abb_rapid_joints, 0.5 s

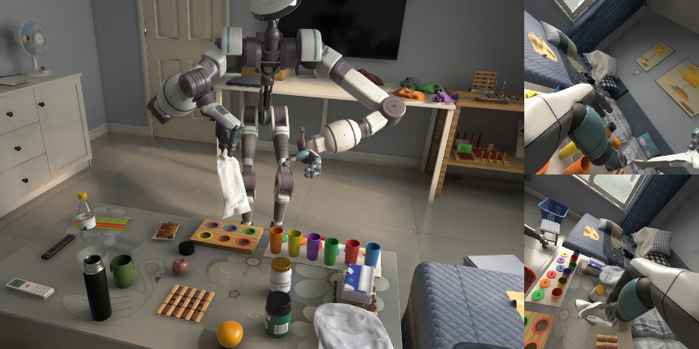R joints 91 36 -38 85 73 -82 -23, 862 -194 473, 1 0 -100, 57 82 1, 0, tips 19 47 154, 26 64 155, 9 56 78. L joints 80 51 -97 123 133 72 13, 656 81 328, 70 -70 -8, -71 -71 0, 90, tips 22 -3 153, 30 -113 155, 6 -113 154. Torso joints 347. Camera 2145 -167 967, -91 7 -41, 6 100 3
T_ROB_R: MoveAbsJ [91.3,35.7,-37.5,84.7,73.3,-82.1,-23.1], vmax, fine, tool0;
T_ROB_R: g_MoveTo 0.0;
T_ROB_R: Set_thumb [18.5,46.6,153.9];
T_ROB_R: Set_index [25.6,63.7,154.9];
T_ROB_R: Set_middle [8.6,55.5,78.4];
T_ROB_L: MoveAbsJ [80.3,51.4,-97.1,123.2,132.7,72.3,13.2], vmax, fine, tool0;
T_ROB_L: g_MoveTo 90.2;
T_ROB_L: Set_thumb [21.5,-2.8,153.1];
T_ROB_L: Set_index [30.3,-113.4,154.6];
T_ROB_L: Set_middle [6.1,-113.4,154.4];
Set_torso [347.2];

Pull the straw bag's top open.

T_ROB_R: MoveAbsJ [92.7,34.9,-37.4,82.9,76.0,-84.2,-27.9], vmax, fine, tool0;
T_ROB_R: Set_thumb [25.9,84.2,137.1];
T_ROB_R: Set_index [31.8,29.3,137.2];
T_ROB_R: Set_middle [8.6,55.1,79.0];
T_ROB_L: Set_index [30.3,-113.6,154.6];
T_ROB_L: Set_middle [6.1,-112.6,154.4];
